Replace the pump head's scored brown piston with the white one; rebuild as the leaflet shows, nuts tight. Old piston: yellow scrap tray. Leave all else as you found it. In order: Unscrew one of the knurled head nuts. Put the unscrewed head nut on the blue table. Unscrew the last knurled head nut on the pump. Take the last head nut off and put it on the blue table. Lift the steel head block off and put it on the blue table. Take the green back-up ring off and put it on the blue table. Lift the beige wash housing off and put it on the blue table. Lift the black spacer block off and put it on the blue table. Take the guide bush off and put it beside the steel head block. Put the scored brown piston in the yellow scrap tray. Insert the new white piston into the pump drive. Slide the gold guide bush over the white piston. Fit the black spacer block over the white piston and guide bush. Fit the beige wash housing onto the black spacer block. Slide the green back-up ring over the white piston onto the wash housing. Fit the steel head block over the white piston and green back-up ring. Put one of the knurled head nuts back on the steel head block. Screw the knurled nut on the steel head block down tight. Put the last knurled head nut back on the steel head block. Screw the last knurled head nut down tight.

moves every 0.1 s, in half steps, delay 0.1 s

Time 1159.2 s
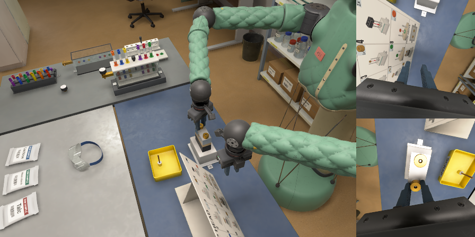C547 R514727448500600500419500441025e529656573 L538712378500600500594500533028e651629324

R502498502500606500500e499502488
R502496502500606500500 Le484514505
R502496502500608500500e499496488
R502496502500608500500 Le486516505
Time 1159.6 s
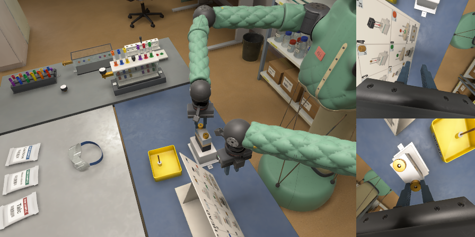C547 R514727448500600500401500513025e529655573 L538712378500600500594500533028e651629324

R502496502500598500500e499496488
R502496504500586500500 Le484512505
R502496504500574500500e499498488
R502496504500570500500
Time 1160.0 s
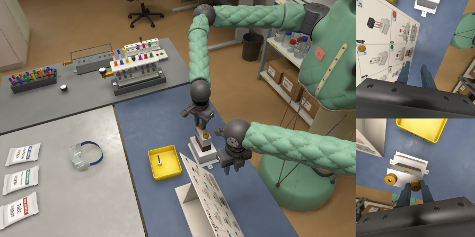C547 R514727448501600500429500570025e529654573 L538712378500600500594500533028e651629324

R502496502500570500500
R502496502500570500500e499504486
R502496502500570500500
R502498502500492500500
